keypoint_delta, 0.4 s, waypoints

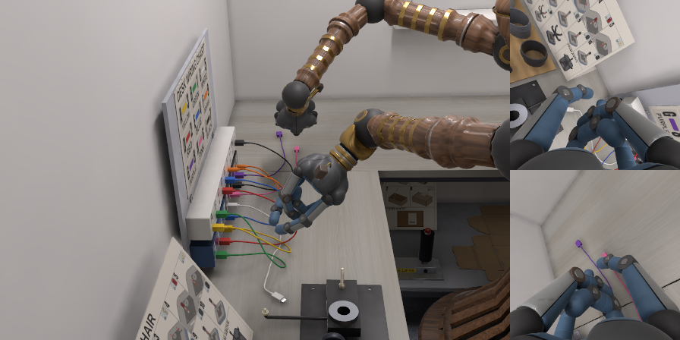R 89 838 1784, 3 68 73, -3 73 -68, 0, tips 0 27 136, 18 0 178, 0 -26 93, -17 0 179. L 11 718 1044, -73 63 -26, -60 -77 -22, 0, tips 0 -27 137, 17 0 179, 0 26 94, -17 0 179. Base. Camera 962, -3 49 87, 100 6 0

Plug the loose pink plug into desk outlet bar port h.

R500570499500499499500499499t500508484i500500500m500501517r500500500 L500500500t500493485i501500499m500499515r500500500 B500500500
